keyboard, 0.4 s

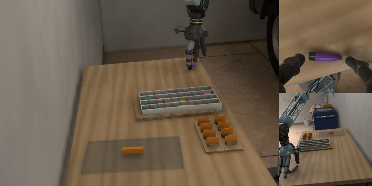R 212 684 2020, -12 99 -8, 37 12 92, 87, tips 0 -56 176, 30 124 157, 0 54 178, -30 122 159. Camera 723, -3 38 92, 100 7 0

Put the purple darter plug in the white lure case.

> f9 e1 x8 thumb 0 3 0 index 0 1 0 middle 0 -3 0 ring 0 -1 1
